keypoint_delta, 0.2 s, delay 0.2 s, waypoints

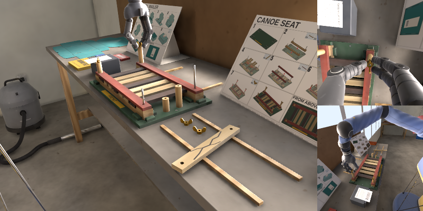R -108 280 1242, 0 100 -1, 84 1 54, 11, tips 0 -20 176, 15 13 177, -15 14 178. Base. Camera 1244, -3 43 90, 100 8 0

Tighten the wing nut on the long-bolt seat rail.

R500499500510500457493501544t500486500i500518501m500517500 B500500500
